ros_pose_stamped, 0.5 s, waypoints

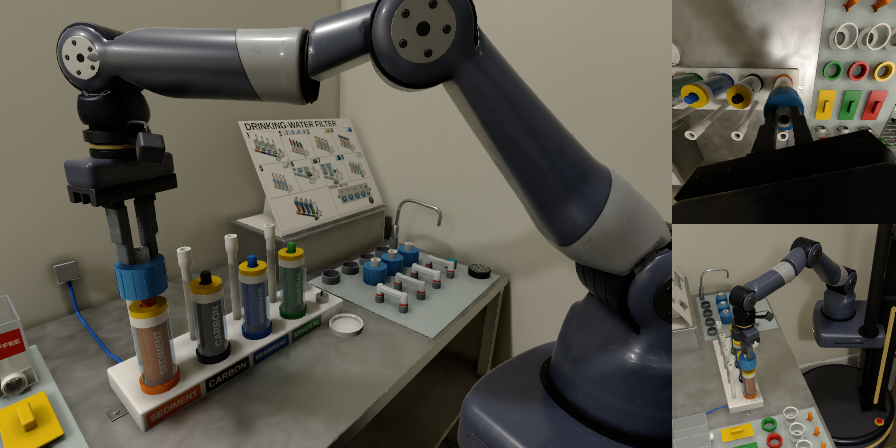R 426 493 239, 0 0 -100, -57 82 0, 23. Base. Camera -82 498 418, 82 -49 -31, -51 -86 1
pose: {position: {x: 0.4260, y: 0.4931, z: 0.2391}, orientation: {x: -0.301, y: 0.954, z: 0.000, w: 0.001}}
gripper: {position: 0.0226}
base: {forward: 0.0000, left: 0.0000, turn_left: 0.000}

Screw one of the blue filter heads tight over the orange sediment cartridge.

pose: {position: {x: 0.4262, y: 0.4932, z: 0.2055}, orientation: {x: -0.292, y: 0.956, z: -0.001, w: -0.001}}
gripper: {position: 0.0002}
